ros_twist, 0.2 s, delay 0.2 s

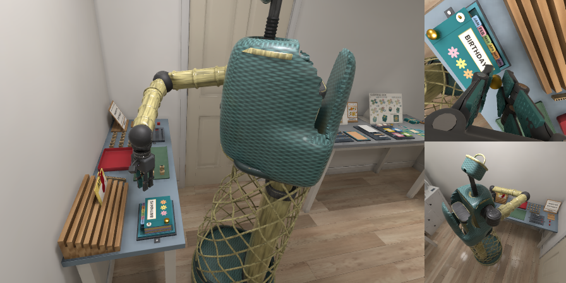R 426 297 954, 0 -1 -100, 97 -26 0, 18. Base. Camera -16 912 1596, 23 -84 -50, -95 -30 8

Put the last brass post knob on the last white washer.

twist: {linear: {x: -0.110, y: 0.152, z: -0.043}, angular: {x: 0.01, y: 0.01, z: 0.22}}
gripper: {position: 0.000}
cmd_vel: {linear: {x: 0.000, y: 0.000}, angular: {z: 0.00}}
